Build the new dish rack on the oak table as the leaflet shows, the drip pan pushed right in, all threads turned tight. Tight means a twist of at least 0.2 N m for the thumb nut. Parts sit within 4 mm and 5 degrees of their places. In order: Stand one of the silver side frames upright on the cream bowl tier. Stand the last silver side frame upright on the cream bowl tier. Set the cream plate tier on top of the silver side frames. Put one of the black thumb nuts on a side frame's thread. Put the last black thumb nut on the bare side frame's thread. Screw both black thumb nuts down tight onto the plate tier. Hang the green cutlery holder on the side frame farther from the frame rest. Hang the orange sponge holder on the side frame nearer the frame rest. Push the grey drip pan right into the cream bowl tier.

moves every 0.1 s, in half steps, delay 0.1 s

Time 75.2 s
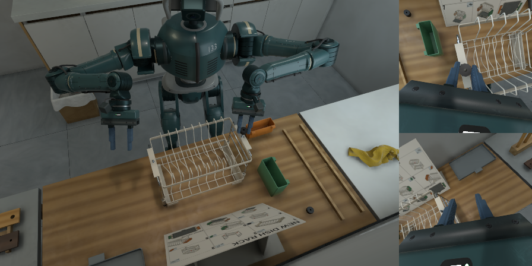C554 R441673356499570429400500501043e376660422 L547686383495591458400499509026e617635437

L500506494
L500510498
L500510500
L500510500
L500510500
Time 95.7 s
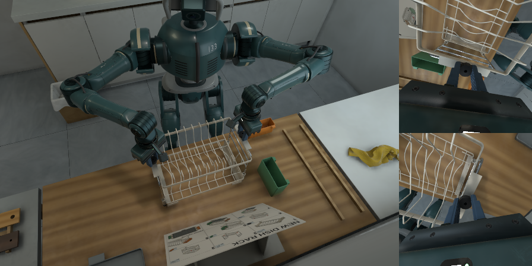C554 R464692355500600500427500432025e402648397 L547692384499600500477500597024e608635426

R500500500500606500500e500488502 L500498502500604500500
R500500500500604498500 L500498502500604500500
R500500500500604498500 L500500500502604500500e500506498
R500500500500604500500 L500500500502604498500
R502500500500606500500 L500498502502602500500
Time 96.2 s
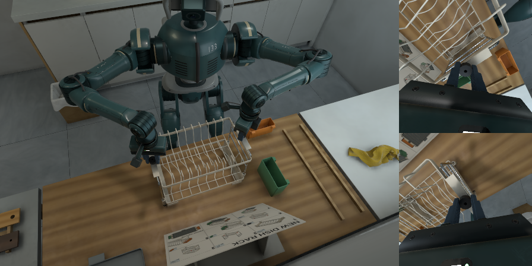C554 R464692355500600500403500522025e402646397 L547692383499600500567501574024e609638426

R502500500500606500500 L500498502502602500500
R500500500500604498500 L500500502500604500500
R500500500500604498500 L500500502502604498500e498506496
R500500500500604500500 L500500502502602498500
R500500500500604500500e500490502 L500500502502604500500
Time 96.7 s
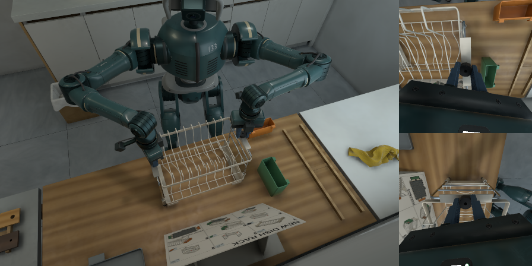C554 R464692355500600500464500593025e402645397 L547692384499600500599501487024e609642425

R500500500500604500500 L500498502502604500500
R500500500500598500500 L500498500500596498500
R500500500500562498500 L500498500500560498500
L500498500502522500500e498492500
R500500502500504500500
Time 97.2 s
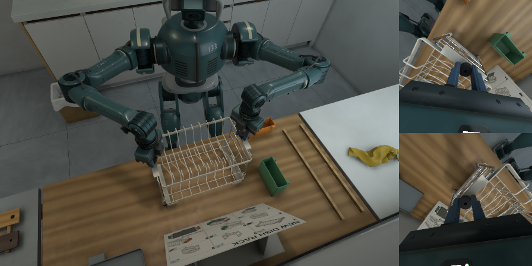C554 R464692355500600500529500596025e402644397 L547692384499600500571500430024e609644425

hold
L500498502
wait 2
R500500500502500500510 L500498502500500500510
R500500500502500500509
R500500500500500500500
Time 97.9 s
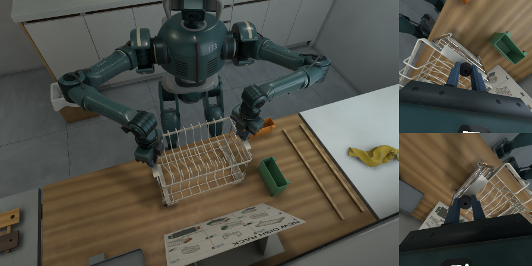C554 R464692355500600500529500596028e402644397 L547692384499600500571501429026e609643425

hold
R500500500500474500500 L500500498500476498500
R500500500500430500500 L500500500500432498500
R500500500500400500500 L500500500500400500500
R500500500500390500500 L500502500500390500500
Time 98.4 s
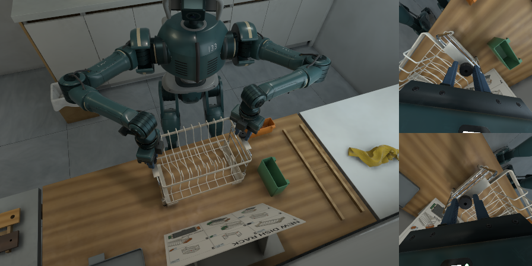C554 R464692355500600500496500600034e402645397 L547692384500600500590500456034e609642425

R500500500500390500500e498500500 L502500500500388500500e498484504
R500500500500388500500 L500500500498388500500
R500498500500388500500 L500500500498388500500
R500500500500388500500 L500500500500390500500
R500500500500388500500 L500500500500390502500
